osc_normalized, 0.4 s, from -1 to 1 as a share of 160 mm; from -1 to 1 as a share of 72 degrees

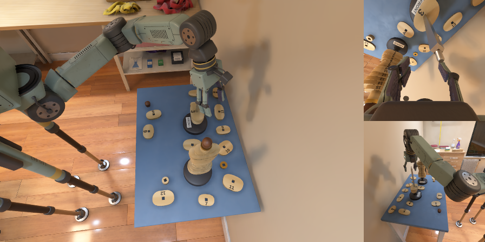R 737 -296 1028, 14 -33 -93, 97 25 6, 67. Base. Camera 465 -552 1518, 26 44 -86, 87 -49 1

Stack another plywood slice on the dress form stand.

[-0.171, -0.050, -0.179, 0.108, -0.207, -0.432, -0.12, 0.000, 0.000, 0.000]
